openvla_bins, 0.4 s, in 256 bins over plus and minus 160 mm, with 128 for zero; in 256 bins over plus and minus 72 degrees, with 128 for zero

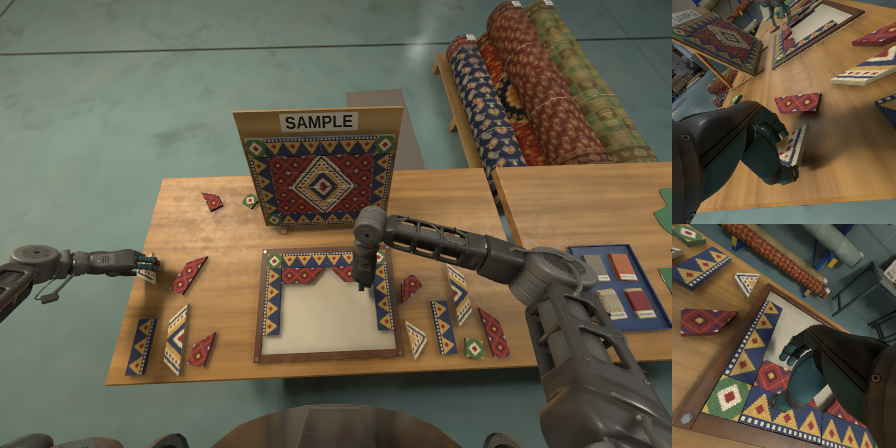R 89 143 703, 1 18 98, -10 98 -18, 56, tips 14 11 125, 24 82 126, 7 82 125, -10 40 65. L -618 149 723, -1 36 93, -95 30 -12, 45, tips 15 -16 124, 24 -76 125, 6 -76 125, -10 -40 61. Base. Head 0 69. Camera 1567, 0 -36 -93

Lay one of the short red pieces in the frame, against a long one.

169 116 132 125 137 152 147 129 129 128 128 128 128 128 128 128 128 128 128 181 124 113 127 133 149 80 128 128 128 128 128 128 128 127 129 128 127 125 128 128 128 128 128
